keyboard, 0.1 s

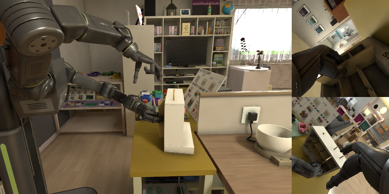R 3 118 672, 8 100 0, 98 -8 20, 81, tips 13 -11 103, 20 89 104, 5 90 105, -8 34 56, -18 32 50. L 60 295 691, 95 12 -28, 27 7 96, 11, tips 13 -27 105, 20 -52 105, 5 -52 106, -8 -35 52, -18 -33 47. Base. Camera 1200, -1 27 96, 100 2 0

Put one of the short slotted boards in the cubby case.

L> a2 ring 1 0 1
